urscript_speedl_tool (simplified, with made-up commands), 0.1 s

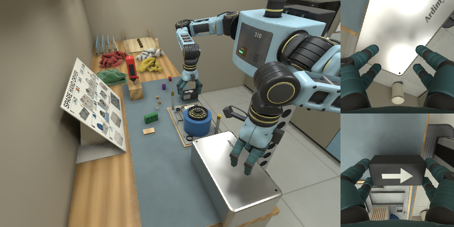R 86 521 847, 0 100 1, 96 0 27, 84, tips 19 -50 131, 19 51 131, -19 50 131, -19 -50 132. L 194 397 309, 0 100 0, 70 0 71, 58, tips 18 37 131, 19 -37 131, -19 -37 131, -19 37 131. Base. Camera 1440, -2 62 79, 100 3 0

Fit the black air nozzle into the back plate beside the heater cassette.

right: speedl(in_tool([-0.199, -0.052, -0.044, -0.07, -0.15, 0.00]), a=5)
right: rq_move(97)
right: set_thumb([0.000, 0.000, 0.000])
right: set_index([0.000, 0.000, 0.000])
right: set_middle([0.000, 0.000, 0.000])
right: set_ring([0.000, 0.000, 0.000])
left: speedl(in_tool([0.000, 0.000, 0.000, 0.00, 0.00, 0.00]), a=5)
left: rq_move(122)
left: set_thumb([0.000, 0.000, 0.000])
left: set_index([0.000, 0.000, 0.000])
left: set_middle([0.000, 0.000, 0.000])
left: set_ring([0.000, 0.000, 0.000])
set_base([0.000, 0.000, 0.00])
